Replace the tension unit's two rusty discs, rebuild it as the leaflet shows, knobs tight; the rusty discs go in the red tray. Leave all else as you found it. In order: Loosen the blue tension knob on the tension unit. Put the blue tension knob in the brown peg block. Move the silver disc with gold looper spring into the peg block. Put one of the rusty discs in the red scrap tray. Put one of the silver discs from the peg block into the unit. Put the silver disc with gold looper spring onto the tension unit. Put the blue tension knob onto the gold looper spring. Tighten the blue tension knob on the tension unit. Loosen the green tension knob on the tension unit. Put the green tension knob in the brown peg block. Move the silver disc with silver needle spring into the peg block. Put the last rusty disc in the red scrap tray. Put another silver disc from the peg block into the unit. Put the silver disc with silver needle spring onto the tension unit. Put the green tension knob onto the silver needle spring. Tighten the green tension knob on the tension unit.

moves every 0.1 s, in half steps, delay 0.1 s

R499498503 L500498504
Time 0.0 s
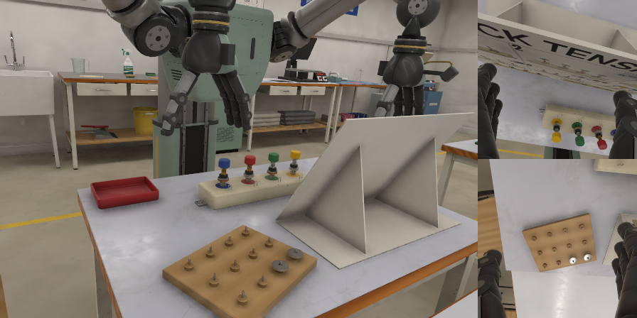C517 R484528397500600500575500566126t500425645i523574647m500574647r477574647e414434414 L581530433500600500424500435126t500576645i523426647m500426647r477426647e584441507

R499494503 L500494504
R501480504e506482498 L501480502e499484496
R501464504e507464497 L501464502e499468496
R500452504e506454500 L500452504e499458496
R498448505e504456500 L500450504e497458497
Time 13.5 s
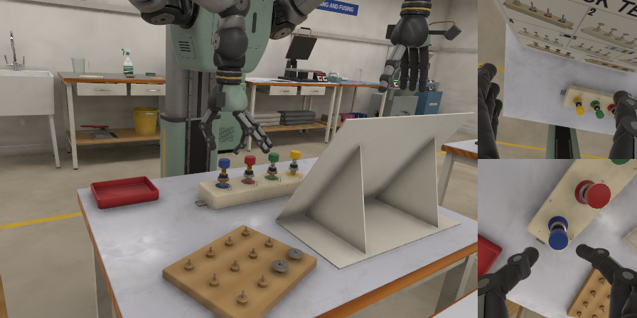C517 R491552447500600501597500475042t500469645i523604628m500529647r477604628e430448420 L590509454500600501424500436126t500576645i523426647m500426647r477426647e581423529

hold
hold
R501510502
R501522502
R501528504
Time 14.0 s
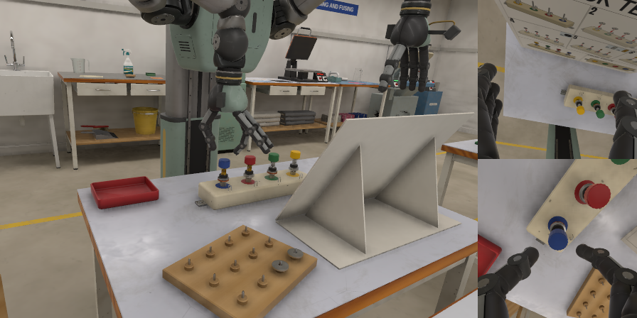C517 R491553447500600501597500475042t500469645i523604628m500529647r477604628e431448420 L590509454500600500424500436126t500576645i523426647m500426647r477426647e581423529

R501526502
R501524502
R499522503
R500512504
hold
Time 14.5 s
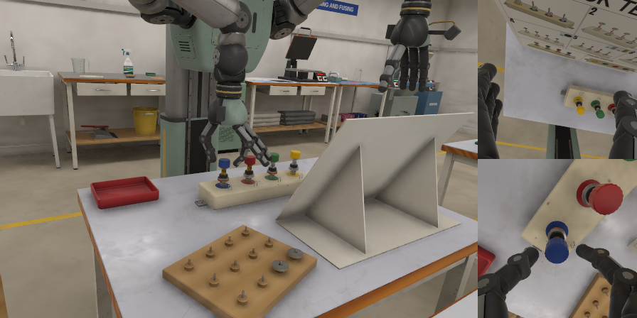C517 R491560447500600501597500475042t500469645i523604628m500529647r477604628e433453419 L590509454500600500424500436126t500576645i523426647m500426647r477426647e581423529

hold
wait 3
R500498500
hold
hold
hold
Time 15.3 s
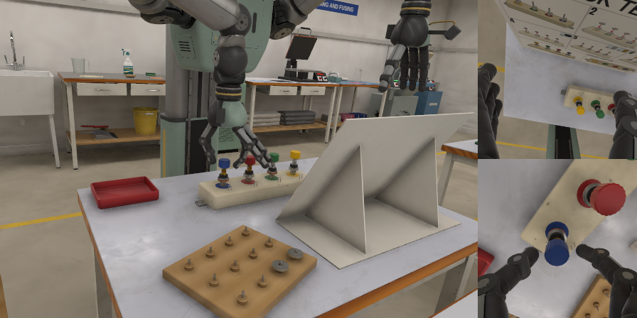C517 R491561446500600501597500475042t500469645i523604628m500529647r477604628e433453419 L590509454500600500424500436126t500576645i523426647m500426647r477426647e581423529

Rt500513500m500488500
hold
Rm500489500
hold
Rt500508499m500493499
Rt500511498m500490497
Rt500513497m500487496
Rt500515496m500484495
Rt500516494m500482493
Rt500517493
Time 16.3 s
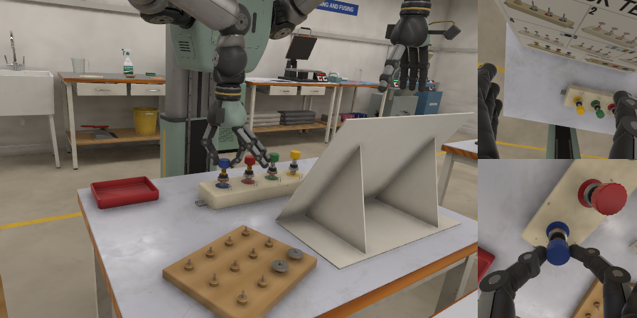C517 R491561447500600501597500475021t500481646i523604628m500520648r477604628e433453419 L590509454500600500424500436126t500576645i523426647m500426647r477426647e581423529

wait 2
R503498503497454499500
R503498503497408499500
R503498501500392500500e499508498
R503498503500388500500
R503498503499388498500
